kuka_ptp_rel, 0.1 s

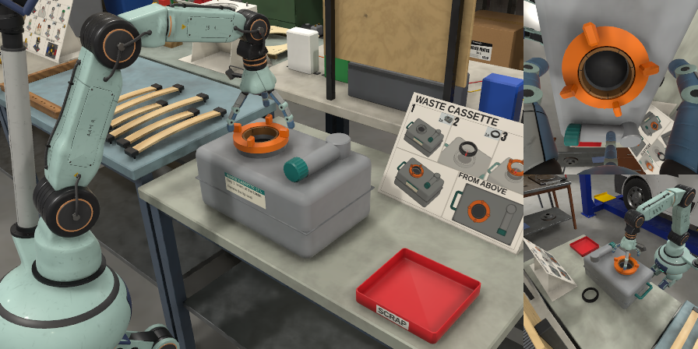R joints -3 11 82 0 72 11, 501 30 1033, 7 1 -100, 99 -13 7, 142, tips 0 -91 140, 76 44 142, -76 44 142. Torso joints 154. Base. Camera -166 -1152 1670, 41 75 -51, 85 -52 -7

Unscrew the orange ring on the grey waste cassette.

PTP_REL {A1 -0.11, A2 0.49, A3 1.01, A4 0.10, A5 -1.04, A6 0.10}
GRIP(105.7)
SET_thumb({thumb_x 0.0, thumb_y 6.0, thumb_z 2.0})
SET_index({index_x -8.4, index_y -5.2, index_z 1.2})
SET_middle({middle_x 8.6, middle_y -4.2, middle_z 1.2})
